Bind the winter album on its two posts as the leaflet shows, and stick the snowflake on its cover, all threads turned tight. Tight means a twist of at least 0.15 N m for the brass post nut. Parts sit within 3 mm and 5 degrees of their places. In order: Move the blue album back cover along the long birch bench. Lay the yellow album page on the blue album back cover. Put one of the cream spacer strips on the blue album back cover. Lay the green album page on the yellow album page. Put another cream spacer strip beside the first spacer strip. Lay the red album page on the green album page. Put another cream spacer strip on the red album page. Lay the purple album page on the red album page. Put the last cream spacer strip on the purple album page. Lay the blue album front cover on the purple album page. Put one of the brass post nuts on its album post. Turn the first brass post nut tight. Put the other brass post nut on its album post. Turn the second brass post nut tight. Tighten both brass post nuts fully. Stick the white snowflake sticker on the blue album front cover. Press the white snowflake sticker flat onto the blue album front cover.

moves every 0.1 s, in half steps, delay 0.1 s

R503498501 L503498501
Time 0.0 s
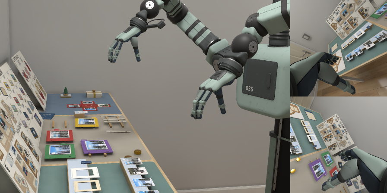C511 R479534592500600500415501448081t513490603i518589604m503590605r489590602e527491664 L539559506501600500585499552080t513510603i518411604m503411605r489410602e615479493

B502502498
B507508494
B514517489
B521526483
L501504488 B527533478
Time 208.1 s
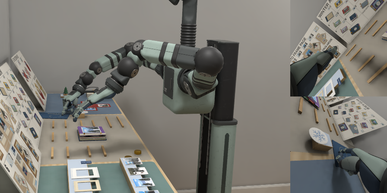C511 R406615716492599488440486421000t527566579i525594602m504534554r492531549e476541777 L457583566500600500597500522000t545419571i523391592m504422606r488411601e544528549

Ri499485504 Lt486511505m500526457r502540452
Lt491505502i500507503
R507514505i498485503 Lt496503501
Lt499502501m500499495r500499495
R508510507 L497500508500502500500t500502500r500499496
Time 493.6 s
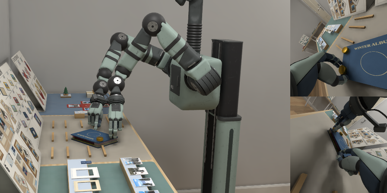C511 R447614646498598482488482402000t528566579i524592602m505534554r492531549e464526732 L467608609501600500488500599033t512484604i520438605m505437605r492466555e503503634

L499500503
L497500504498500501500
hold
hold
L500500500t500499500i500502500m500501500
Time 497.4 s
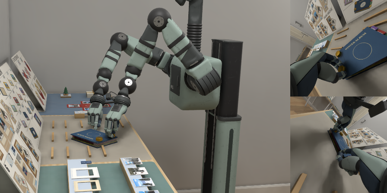C511 R447614646498598482488482402000t528566579i524592602m505534554r492531549e464527732 L467608609500600499542501591010t514472604i520449605m505450604r491464547e508499632

L503498501500502500500
hold
hold
Ri500501499 L503500501500504500500
L503500501500508500500
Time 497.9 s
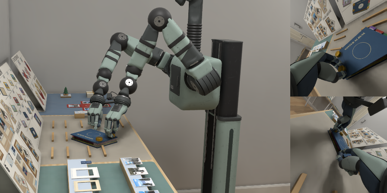C511 R447614646498598482488482402000t528566579i524592602m505534554r492531549e464527732 L467608609500600499543500590010t514472604i520449605m505450604r491464547e509498631

L500500500500512500500m500510497
L500500500500512500500
Lm500509496
Lm500510496
Lm500510496
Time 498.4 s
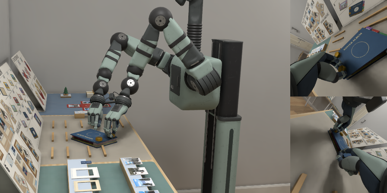C511 R447614646498598482488482402000t528566579i524592602m505534554r492531549e464527732 L466607609500600499550501587011t514473604i520449605m505450605r491464547e509498630

Ri500499501 Lt500482493i498511497m500509496
Ri500500501
Lt500483494i498510497
hold
Ri500500499
hold
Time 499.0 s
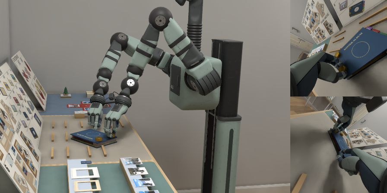C511 R447614646498598482488482402000t528566579i524592603m505534554r492531549e464527732 L466607609500600499549501587011t515473604i521449606m505449605r491464547e509498630

Lt498500500i499501499m500499500r501502506
Lt499494498i499505498m500503499r501502508
Ri500501500 Lt500486496i498509497m500508497r500501505
Lt501476491i497515495m500512495r500499499
Ri500500501 L503502501501508502500t502467485i496519493m500516493r500500498
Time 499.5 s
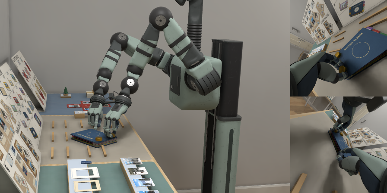C511 R447614646498598482488482402000t528566579i524592602m505534554r492531549e464527732 L466607609500600499550500587013t514474604i521448606m505448605r492466553e509498630

Ri500501500 L503500501501516502500t503468485i496519493m500515493r500500498
L502500499500522500500t503468484r500500498
L501502502500522500500i495519492m498516492
L501502502500522500500t501467483r500500498
L501502502500522500500
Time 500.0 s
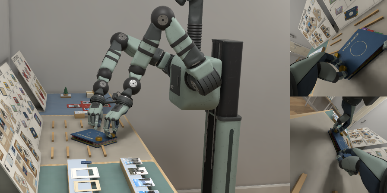C511 R447614646498598482488482402000t528566579i524592602m505534554r492531549e464527732 L466607609500600500562500579013t515474605i521447606m503449605r492465550e511497626

Ri500501499 L502502499500516500500i497521491m503514493r500499498
L502500499t501471485
Lt500474486m504512494
Lt493506502i495505499m503500501r500501508
Lt493503502i494507499m502500501
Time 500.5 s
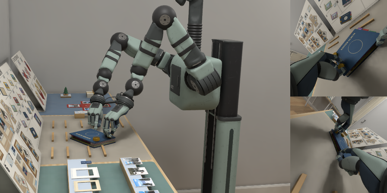C511 R447614646498598482488482402000t528566579i524593601m505534554r492531549e464527732 L466608609500600500569501573002t520463601i526444606m504453604r492465548e512496624

Lt496491497i493515496m501502499r500501505
Lt501476488i493523492m500506496r500500498
Ri500499501 Lt503472485i495523492m500509495r500500498
Ri500500501 Lt504478488m500507496r500500498
Lt502489494i497509496m500504498r500500498
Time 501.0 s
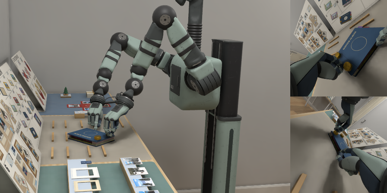C511 R447614646498598482488482402000t528566579i524592602m505534554r492531549e464527732 L466608609500600500569500573000t514454598i520456603m505460600r492466552e512496624

Lt499516507i500496502m501491506r500500502
Li500496502m501491506r500500504
hold
Ri500500499
Lm500496502
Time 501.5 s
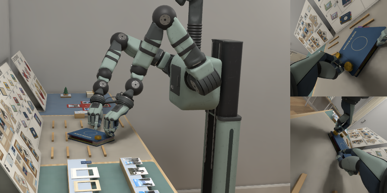C511 R447614646498598482488482402000t528566579i524592603m505534554r492531549e464526732 L467607609500600500569500573000t514466604i520452605m506455604r492466555e512496624

L502490499t499503500i500499500m500497501
L504478498t500501500i499500500m500499500
L503472501500498500500t500503500i500497500m500496500
L502474504500492500500t500506500i500494500m500493500
L500482504500488500500t500510500i500490500m500490500
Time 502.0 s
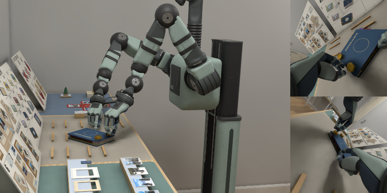C511 R447614646498598482488482402000t528566579i524592602m505534554r492531549e464526732 L467603609500600500568500574007t513470604i520451605m506451605r492466556e516494625

L498492505500488500500t500511500i500489500m500489500
L497498504500488500500t500509500i500491500m500492500
L498498505500486500500t500506500m500495500
L498498505500486500500
L500500504500488500500
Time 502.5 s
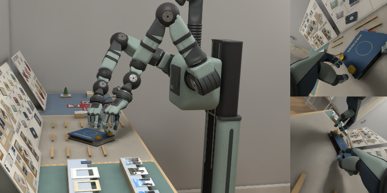C511 R447614646498598482488482402000t528566579i524592602m505534554r492531549e464527732 L466602610500600500559500581032t513483604i520438605m506438605r492466556e515494629

L500500504500488500500
L498498505500486500500
L498498505500486500500
L499498507500486500500
L498498505500488500500
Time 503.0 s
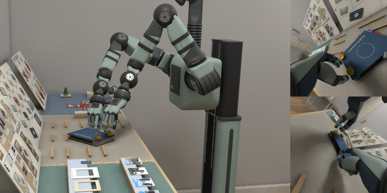C511 R447614646498598482488482402000t528566579i524592602m505534554r492531549e464526732 L465602611500600500548500587034t513484604i520438605m506437605r492466556e513495632

L498498505500488500500
L500500504500486500500
L500500504500486500500
L498498505500488500500
L498498505500488500500
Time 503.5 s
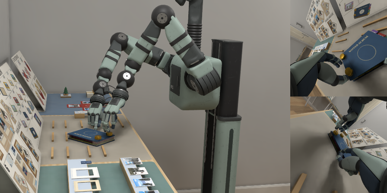C511 R447614646498598482488482402000t528566579i524592602m505534554r492531549e464526732 L464602612500600500538500593034t513484604i520438605m506437605r492466556e511496635

L498498505500486500500
L500498504500486500500
L498498505500488500500
L500500504500488500500
L500500504500492500500
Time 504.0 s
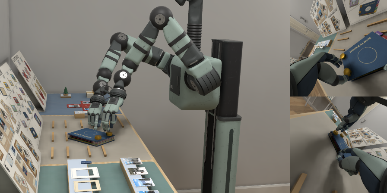C511 R447614646498598482488482402000t528566579i524592602m505534554r492531549e464526732 L463602613500600500526500596034t513484604i520438605m506437605r492466556e510497637

hold
hold
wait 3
L504498498
hold
hold
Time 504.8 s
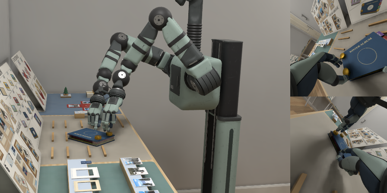C511 R447614646498598482488482402000t528566579i524592602m505534554r492531549e464526732 L463602614500600500524500597034t513484604i520438605m506437605r492466556e510497637

L503500501
L503508501
L503518501
L501524502
L501522502
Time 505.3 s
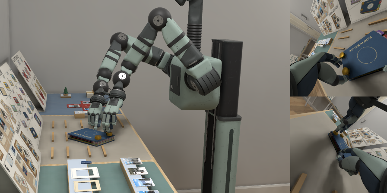C511 R447614646498598482488482402000t528566579i524592602m505534554r492531549e464526732 L463604614500600500524500597034t513484604i520438605m506437605r492466556e507499637

L503512501
hold
L503500501
Lt500498500i500502500m500502500
Lt500494500i500505500m500505500
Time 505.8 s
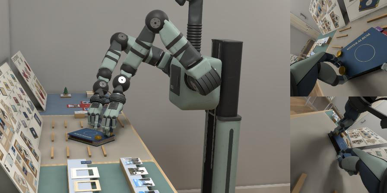C511 R447614646498598482488482402000t528566579i524592602m505534554r492531549e464526732 L463607614500600500524500597033t513484604i520438605m506438605r492466556e506500638

Lt500491500i500508500m500508500
Lt500490500i500510500m500510500
Lt500498500i500501500m500501500
Lt501493498i499501499m499501499r500500498
Lt501485495i499504498m499504497
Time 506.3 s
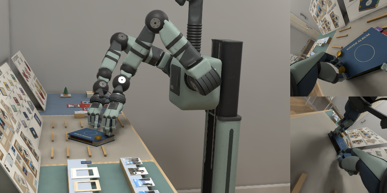C511 R447614646498598482488482402000t528566579i524592602m505534554r492531549e464526732 L463607614500600500524500597021t513478605i520445605m505444605r492466555e506500638

Lt501483494i499507497m499507496r500500497
Lt501483495i499509498m500510497
Li499510498m500510497r500500498
Lt501485495r500500498
Lt501484495r500500498
hold
Li499508497r500500498
hold
L503498501500502500500t501481493i498509496m500510496r500499498
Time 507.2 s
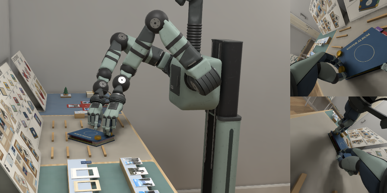C511 R447614646498598482488482402000t528566579i524592602m505534554r492531549e464526732 L463607614500600500524500597017t513475604i520446605m505445605r492466549e506500638

L503498501500518500500t501480493i498510497r500499498
L503498501500534500500
L503498501499542503500r500499499
L502498499499540503500
L502500499500526500500t500480493i498510497m500512496
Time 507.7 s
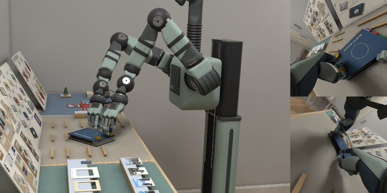C511 R447614646498598482488482402000t528566579i524592602m505534554r492531549e464526732 L463607614499600499549501587011t515471603i520449604m505445605r492464547e509498635

hold
Lt499482493
Li499508497m500512495
L503504501
L503500501t499490496i500503499m500508496r500500501
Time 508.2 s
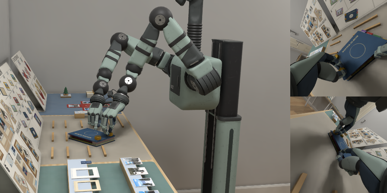C511 R447614646498598482488482402000t528566579i524592602m505534554r492531549e464527732 L463606614499600500553501585009t515469603i520451604m504445606r492464547e510497634

L503498501t498503500i500495501m501500499r500501504
Lt497513502i501488502m501494500r500500506
Ri500500501 L504500500500494500500t497515502i501487501m501494500r500502506
L504500500500460500500t498515502i500492501m500494501r500501504
L502500499500430500500t499507500i500497500m500497500r500501503
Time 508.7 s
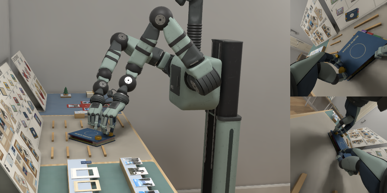C511 R447614646498598482488482402000t528566579i525592603m505534554r492531549e464527732 L464606614500600500543500590029t513481605i520439605m505440605r492466554e509498635

Ri500501499 L499498503500444500500t500501500m500499500
L501498502500476500500m500501500
Lm500501500
hold
hold
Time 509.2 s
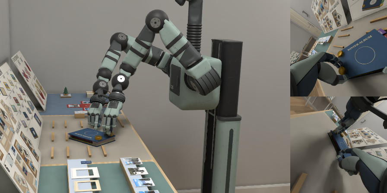C511 R447614646498598482488482402000t528566579i525592602m505534554r492531549e464526732 L463606614500600500519500598031t513482604i520439605m505439605r492466556e506500638

L504500498494500501500
L506502495490500503500
L506506495
Ri499501500 L504508498
Ri499500500 L502508499
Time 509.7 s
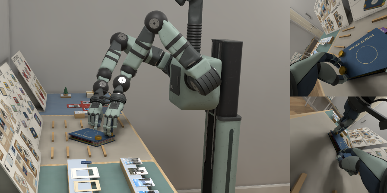C511 R447614646498598482488482402000t528566579i524592602m505534554r492531549e464526732 L464607613499600495519505598030t513482604i520439605m505439605r492466556e505501640

L502506499
hold
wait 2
Lt500497500i500503500m500504500
Lt500493500i500507500m500507500
Lt500490500i500510500m500505500
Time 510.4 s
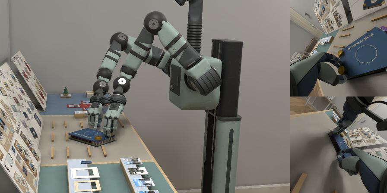C511 R447614646498598482488482402000t528566579i524592602m505534554r492531549e464527732 L464608613499600496519505598028t512482605i520441605m505441605r492466556e505502640

Lt501500500i500505500m500505500
Lt501497499i499501500m500501500
Lt501489497i499504498m500504498r500500499
Lt502481495i498507497m500507497r500500497
Lt502476493i499510497m500509496
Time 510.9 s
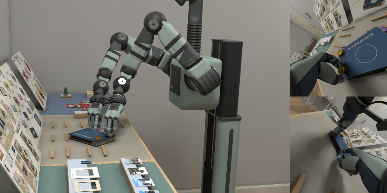C511 R447614646498598482488482402000t528566579i524592602m505534554r492531549e464527732 L464608613499600496519505598022t512481605i520446605m505446605r492466555e505502640

hold
Lr500500498
Lt503477493r500500498
Lr500500498
hold
Lr500500498
hold
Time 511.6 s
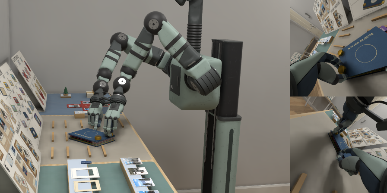C511 R447614646498598482488482402000t528566579i524592602m505534554r492531549e464527732 L464608613499600496519504598017t511477604i521448605m506448604r492466551e505502640

Lt502481494i498509497m499508498r500500498
L503498501t501489496i498509497m499506498r500499498
Lt501492498i497507498m500504499
Lt501490497i497510497m501505498
Lt500491498i497509498m501504499r500499499
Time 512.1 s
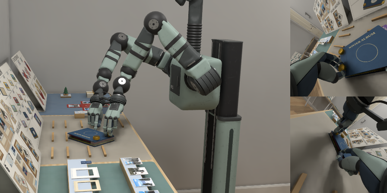C511 R447614646498598482488482402000t528566579i524592602m505534554r492531549e464527732 L464608613499600496519504598010t514470603i521446606m504449604r492465548e505502640

L502498499498500501500m501505498
Lt501490497i497510497m500505498
Lt501490497
hold
hold
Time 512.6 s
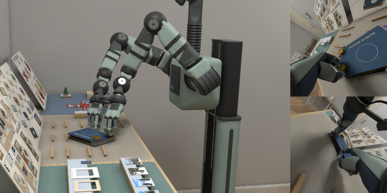C511 R447614646498598482488482402000t528566579i524592602m505534554r492531549e464526732 L464607613499600495519505598009t513471603i521446606m504451604r492464547e505502640

Lt500495499i499505499m500501500
Lt500500499i500499500m500499500
Lt500500499
Lt500500499m500499500
Li499500500m500499500
Lt500499500m500498500
Lt500503500i499497499m500494500r500500501
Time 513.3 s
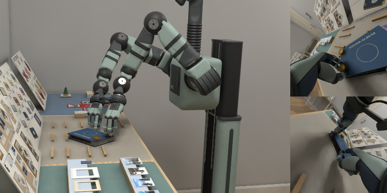C511 R447614646498598482488482402000t528566579i524592602m505534554r492531549e464526732 L464607613499600495519505598017t513474604i521442607m504449604r492464547e505502641

Lt500508500i499495498m501490500r500501504
Lt499510500m501489500
Lt500508501i499498500m501493501r500501505
Lt500503501i500501501m501499501r500501504
Lt500500501r500501504
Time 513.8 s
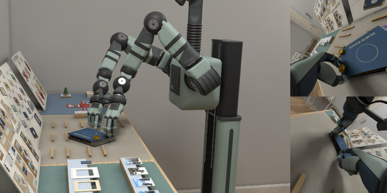C511 R447614646498598482488482402000t528566579i524592602m505534554r492531549e464527732 L464607613499600495519505598034t513484604i520438605m505437605r492466553e505502641

L502494499504500498500t500498500
L499486494508500498500
L500484491508522498500
L501490493505560497500
L502496499502588499500
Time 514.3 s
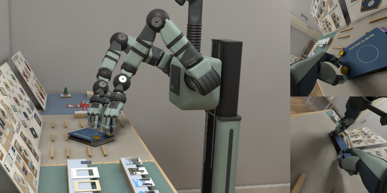C511 R447614646498598482488482402000t528566579i524592602m505534554r492531549e464526732 L464605612501600500538500593031t513482604i520439606m506439605r492466555e509498635

L503498501500598500500
L503498501499598503500
L500498500499592503500
L500498500500588500500e555514365
L502500499500586500500e555522383
